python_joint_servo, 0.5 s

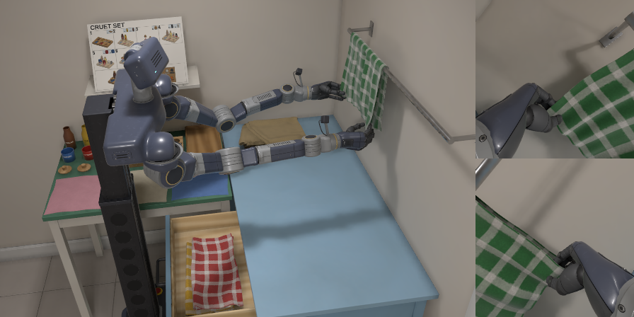R joints -35 69 56 37 22 -3 17, 826 42 1160, 71 71 0, 71 -71 0, 9, tips 15 32 124, 21 56 126, 4 57 126, -13 57 122, -28 57 109. L joints 26 63 -20 36 91 -23 18, 829 328 1159, 71 -71 0, -71 -71 0, 1, tips 16 -38 125, 21 -55 125, 4 -54 125, -13 -54 122, -27 -58 109. Torso joints 627. Base. Camera 187 -1456 2117, 8 82 -57, 99 -13 -4
right.servo_j([-0.614, 1.201, 0.985, 0.642, 0.391, -0.052, 0.291])
right.gripper.move(0.009)
right.move_thumb(0.015, 0.032, 0.124)
right.move_index(0.021, 0.056, 0.126)
right.move_middle(0.004, 0.057, 0.126)
right.move_ring(-0.013, 0.057, 0.122)
right.move_little(-0.028, 0.057, 0.109)
left.servo_j([0.447, 1.094, -0.352, 0.630, 1.593, -0.398, 0.316])
left.gripper.move(0.001)
left.move_thumb(0.016, -0.038, 0.125)
left.move_index(0.021, -0.055, 0.125)
left.move_middle(0.004, -0.054, 0.125)
left.move_ring(-0.013, -0.054, 0.122)
left.move_little(-0.027, -0.058, 0.109)
torso.move(0.627)
base.move(0.000, 0.000, 0.000)

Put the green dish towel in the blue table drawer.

right.servo_j([-0.596, 1.201, 0.964, 0.626, 0.401, -0.050, 0.296])
right.gripper.move(0.000)
right.move_thumb(0.015, 0.042, 0.124)
right.move_index(0.021, 0.047, 0.125)
right.move_middle(0.004, 0.046, 0.125)
right.move_ring(-0.013, 0.047, 0.122)
right.move_little(-0.027, 0.049, 0.109)
left.servo_j([0.440, 1.109, -0.330, 0.595, 1.618, -0.408, 0.271])
left.gripper.move(0.000)
left.move_thumb(0.015, -0.050, 0.122)
left.move_index(0.021, -0.047, 0.124)
left.move_middle(0.004, -0.047, 0.125)
left.move_ring(-0.013, -0.048, 0.121)
left.move_little(-0.028, -0.049, 0.109)
